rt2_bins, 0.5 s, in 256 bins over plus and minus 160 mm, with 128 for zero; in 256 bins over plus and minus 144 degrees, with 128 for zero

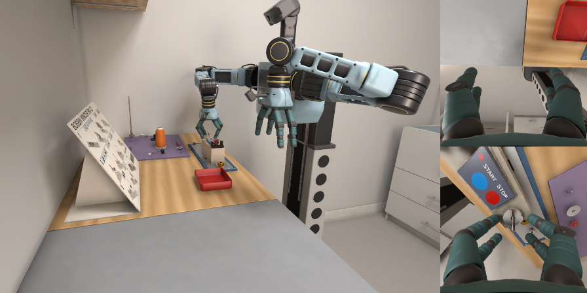R 319 -159 98, -9 -15 -98, 86 -51 -1, 43, tips 18 -29 131, 19 30 131, -19 29 131, -19 -29 131. L 285 361 219, 0 0 -100, 0 -100 0, 112, tips 19 66 131, 19 -66 131, -19 -66 131, -19 66 131. Base. Camera 658 1001 406, -30 -91 -29, -95 31 2

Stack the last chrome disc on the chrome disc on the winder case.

0 161 102 168 128 128 113 159 128 128 128 128 128 128 128 129 128 128 127 128 128 128 128 128 128 128 0 128 128 128 128 128 128 128 128 128 128 128 128 128 128 128
